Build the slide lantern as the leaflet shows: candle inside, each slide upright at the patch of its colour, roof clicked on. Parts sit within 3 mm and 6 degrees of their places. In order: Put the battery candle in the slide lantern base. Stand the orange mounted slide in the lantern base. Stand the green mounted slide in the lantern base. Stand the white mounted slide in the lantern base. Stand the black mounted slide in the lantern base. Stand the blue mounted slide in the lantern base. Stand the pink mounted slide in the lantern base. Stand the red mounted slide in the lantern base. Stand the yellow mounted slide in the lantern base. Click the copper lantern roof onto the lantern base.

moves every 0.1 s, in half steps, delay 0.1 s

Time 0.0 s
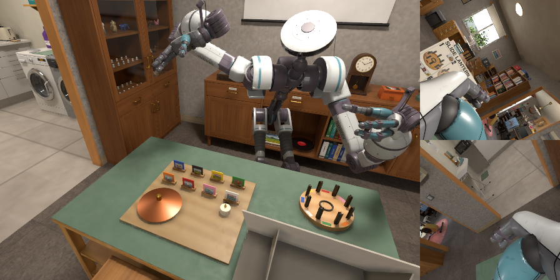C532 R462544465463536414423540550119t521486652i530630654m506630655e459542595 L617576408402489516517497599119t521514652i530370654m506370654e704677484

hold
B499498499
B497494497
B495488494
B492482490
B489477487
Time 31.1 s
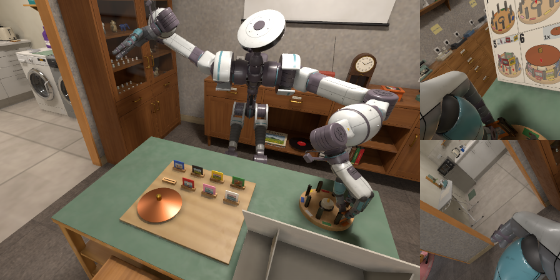C532 R401544519449536422433540563119t521486652i530630654m506630655e420542647 L614643372508599492444511582000t521451653i525432655m509445579e683593474

L500502500t500501500i500499500m500501500
Lm500501501
L500498500t500501500i500499500
L500494500t500501500
L500476500t500503500i499497500
L495458503t500507500i499494500m500500502
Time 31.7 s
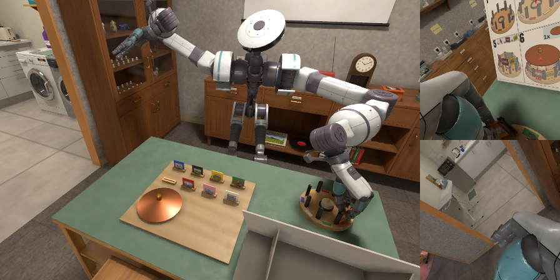C532 R401544519449536422433540563119t521486652i530630654m506630655e420542647 L614643372508599492444511582000t521453653i524430655m509445580e683593474

L473448516496504501500m500503505
L447450529489510501500m500501508e500480500
L427462541481516501500i500498500m500500505e505486503
L419476547472520503500m500500504e505498503
L415492550472522503500t501501501m500500503e505512503
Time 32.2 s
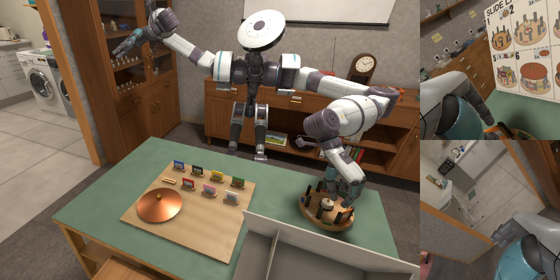C532 R401544519449536422433540563119t521486652i530630654m506630655e420542647 L605632376506598484449517584003t521459653i524424655m509447587e684589474

L412498551474524504500e500512500
L406500550485528502500m500500503e487508493
L404502551494530500500m500500503e480504489
L402500551501532498500m500499502e473500485
L402500549501532498500m499499502e473498485
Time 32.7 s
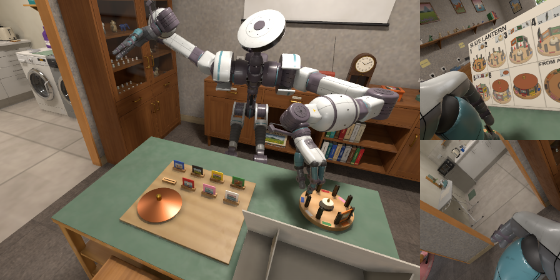C532 R401544519449536422433540563119t521486652i530630654m506630655e420542647 L581630388499594466468532589005t522460654i524424655m509447591e682591473

L402500549502532499500e466498481
L402500549502532499500e466498481
L402502549507532496500e456496478
L405500545514530495500e448490476
L408500542521526491500e439484474
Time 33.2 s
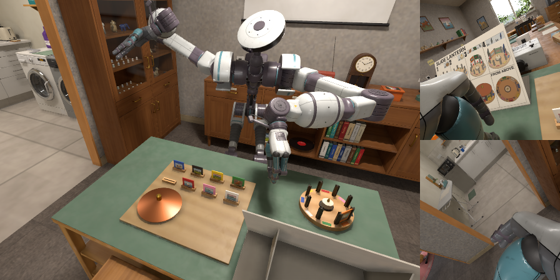C532 R401544519449536422433540563119t521486652i530630654m506630655e420542647 L556630401493595469496531595005t522460654i524424655m508446593e673590468

L411504539525522490500e433484472
L416504536523520490500e426484474
L425514534521518491500e435494479
L446518525514512495500e456502486
L471524515506506500500e475510493
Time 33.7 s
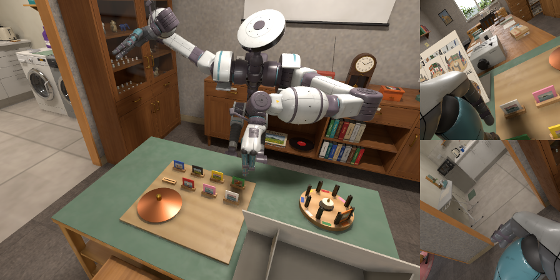C532 R401544519449536422433540563119t521486652i530630654m506630655e420542647 L534632412497599489516512598005t522460654i524423655m508446593e655587461

L490516506
hold
hold
hold
L501514496
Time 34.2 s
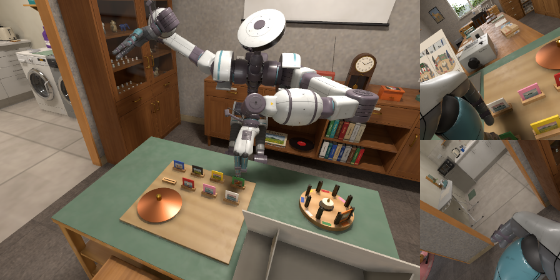C532 R401544519449536422433540563119t521486652i530630654m506630655e420542647 L530635414497600491519509598005t522460654i524423655m508446593e652588460

L501530496
L503542497
L501542498t500497500i500502500
L500536500t500494500i501505500
L499528502t500494500e498508499
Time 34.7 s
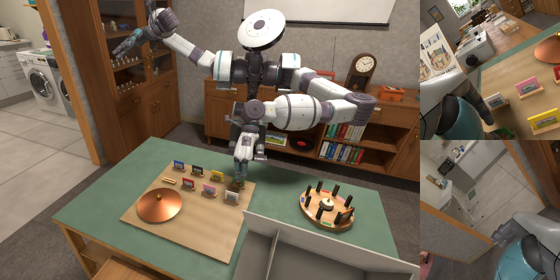C532 R401544519449536422433540563119t521486652i530630654m506630655e420542647 L531642413497600492519509598004t522460654i524424655m508446593e653592460

L500514500t499494500i500505500
Lt500494500i500505500
Lt500494500i500505500
Li501506500
Lt500496498i500504498
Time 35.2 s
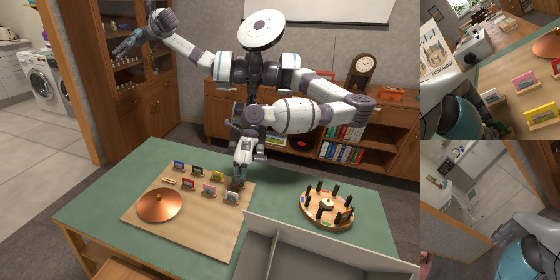C532 R401544519449536422433540563119t521486652i530630654m506630655e420542647 L530646413497600491519509598000t521452654i524431656m508446593e653593460

Lt500493497i501507497m501500497
L500498500t501490496i502509496m501501496
L500482500
L500462500m500500496
L507440496498500501500m500500496
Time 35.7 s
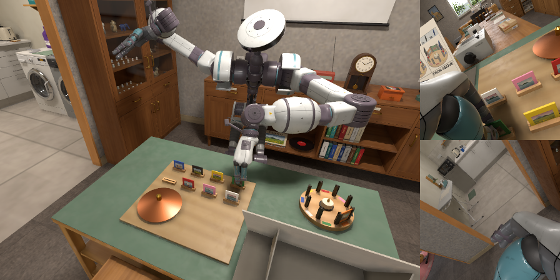C532 R401544519449536422433540563119t521486652i530630654m506630655e420542647 L530645413497600491519509598000t521450653i525432655m509447589e653593460

L517428490493500502500m500500496e519464505
L542426480482500506500m500500496e550468515
L566434468473500507500e574480526
L586452456469500506500m500500496e590496534
L594470450472498505500e587500537
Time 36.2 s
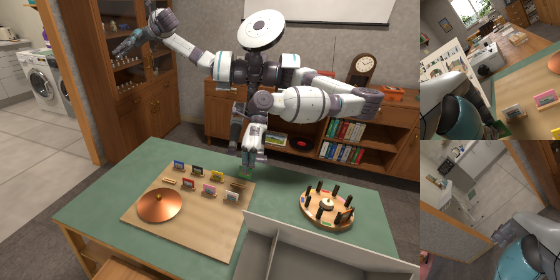C532 R400544519449536422433540562119t521486652i530630654m506630655e420542647 L538628409494598480519521596000t521450653i525432655m509447583e662586463

L595488444482498499500e578504535
L596494442491498494500m500499498e569496535
L596500440496498491500e558500532
L598496441496498491500e553494533
L598504441501498490500m500498499e546500529
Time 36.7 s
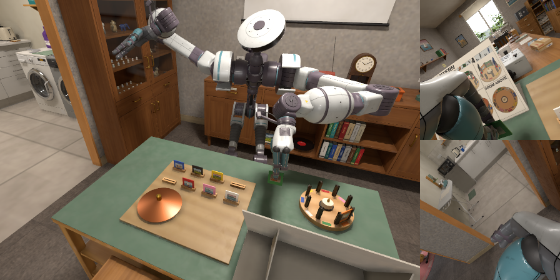C532 R401544519449536422433540562119t521486652i530630654m506630655e420542647 L562623395496594466518534592000t521450653i525432655m509446580e681586472

L597500439503498488500e542490528
L595502438516498488500e530486520
L595498438524498488500e517480513
L588502440527500491500e507482506
L578504448523500492500e501486502
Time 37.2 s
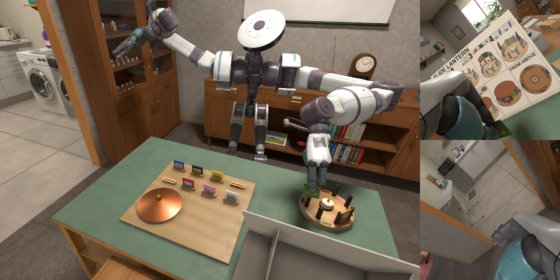C532 R401544519449536422433540563119t521486652i530630654m506630655e420542647 L588624379506597475520523595000t521450653i525432655m509444578e689583478

L557510463514500495500
L534516480
L515514491
L503504497500500500500
hold
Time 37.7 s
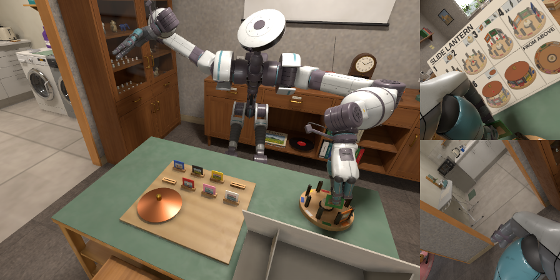C532 R401544519449536422433540563119t521486652i530630654m506630655e420542647 L601627372510599486521512597000t521450653i525432655m509444579e691583479

hold
hold
hold
L499504502496498499500
L501508504492496500500
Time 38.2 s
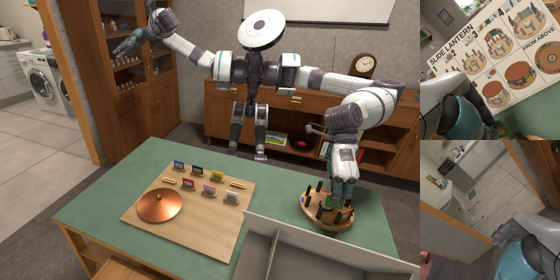C532 R401544519449536422433540563119t521486652i530630654m506630655e420542647 L601627372510599486520512597000t521450653i525432655m509444579e690583478

L501512504492496500500
L501512502494498500500t502491497
L499514502
L498512501
L496510501
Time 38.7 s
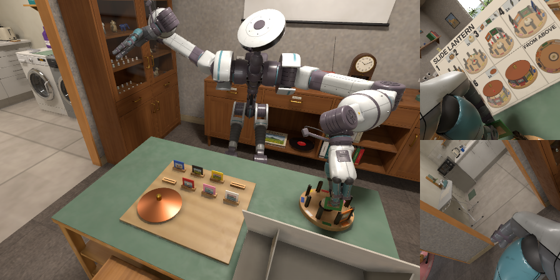C532 R401544519449536422433540563119t521486652i530630654m506630655e420542647 L601629372510598481518517597000t522450653i525432655m509444579e692585479

L496508501
L498508501
L500508500501500502500
L504510499504500509500
L509512496505500514500
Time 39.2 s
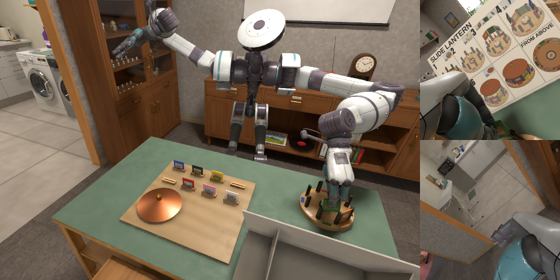C532 R401544519449536422433540563119t521486652i530630654m506630655e420542647 L600632372509598482518516597000t522450653i525432655m509444579e692586479

L511516497506500516500
L509522496508500519500e514510510
L507532498
L502540499
L500538500
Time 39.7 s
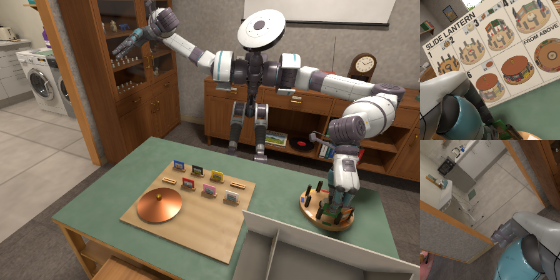C532 R401544519449536422433540563119t521486652i530630654m506630655e420542647 L602638372497599486517514598000t522450653i525432655m509444579e695589481

L500530500
L500516500
hold
hold
L500502500t502494498i501507498
L500504500t500498499i500502499
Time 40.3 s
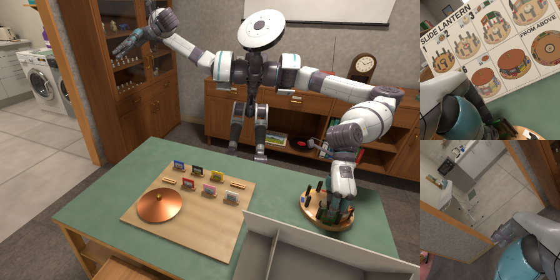C532 R401544519449536422433540563119t521486652i530630654m506630655e420542647 L602643372497599486516514598000t522450653i525432655m509444579e695592482

Lt500501500i500499500
L500500500
L500498500i500499500
L500494500t500501500i500499500
L500474500t500503500i499497500
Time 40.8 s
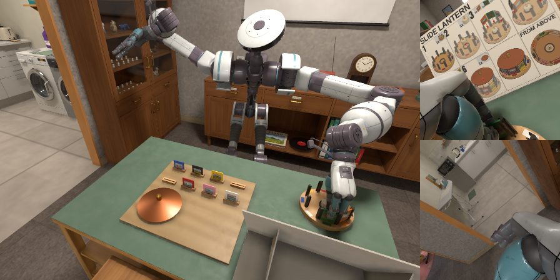C532 R401544519449536422433540563119t521486652i530630654m506630655e420542647 L602643372497599486517514598000t521452653i525430655m509444579e695592482

L493454502t500509500i499493500m500501504e500478500
L464444511493500502500t500508500i499494500m500502508e491476494
L429450525487500503500i499497500m500501506e479484484
L400466534476500504500t500502500m500503506e474500481
L389482537471500507500m500502505e469514477
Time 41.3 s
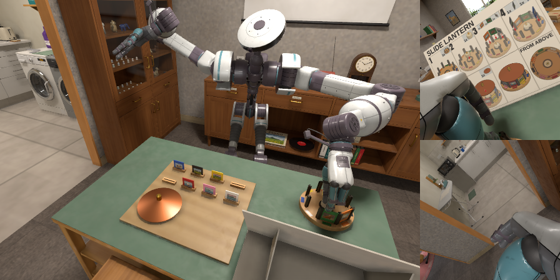C532 R401544519449536422433540563119t521486652i530630654m506630655e420542647 L595633374496598482516519597005t521460653i524423655m509446585e693588480

L385494536478502507500e458516470
L385498536488502505500m500500503e444514462
L386500534495502505500m500499502e436508460
L384500534499502504500e426504458
L384502534501504502500m499499502e422502459
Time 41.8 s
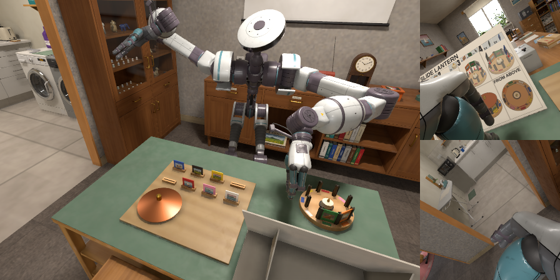C532 R401544519449536422433540563119t521486652i530630654m506630655e420542647 L566630382491594467516534593004t521460653i524424655m509448591e682591472

L384502532506502502500m499499502e416500459
L387500528515502498500e402488458
L390502527527502493500e391480459
L397506523530502487500m500499500e385478464
L408510521528502489500e391482474
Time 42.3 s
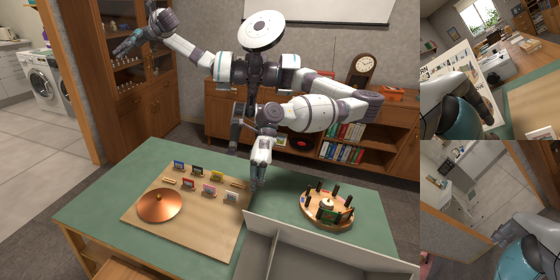C532 R401544519449536422433540563119t521486652i530630654m506630655e420542647 L537631390491597477518524595005t521460653i524424655m508446593e658589462

L436520516519500492500e424494484
L464522509509500496500
L489522503
hold
hold
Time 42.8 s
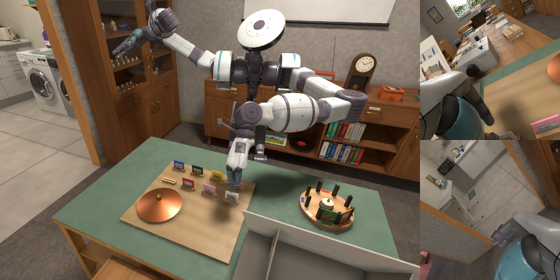C532 R401544519449536422433540563119t521486652i530630654m506630655e420542647 L522635394497600492519509598005t521460653i524424655m508445593e641588458

hold
L500514500
L500530500
L500542500
L500540500t500498500i500502500
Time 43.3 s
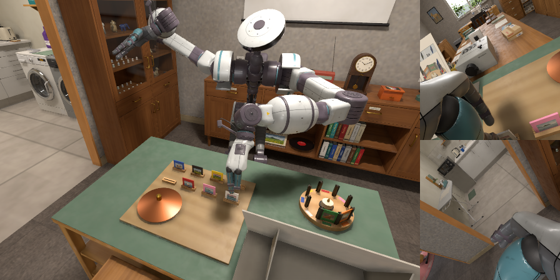C532 R401544519449536422433540563119t521486652i530630654m506630655e420542647 L522638394497600491519509598005t521460653i524424655m508445593e641590458

L500534500t500495500i501506500
L500526500e500508500
L500516500t500496500i501506500
Lt500496500i501506500
Lt500496500i501506500
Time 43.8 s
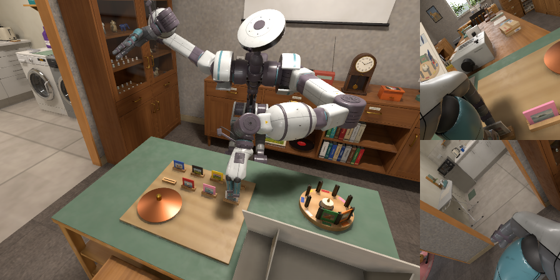C532 R401544519449536422433540563119t521486652i530630654m506630655e420542647 L522646394497600491519509598000t521456653i524430655m508445593e641593458

Lt500496500
Lt500499499i500503499
Lt500496498i500506498m500500499
L500498500t501492497i501509497m500501496
L500482500t501490497i502510497
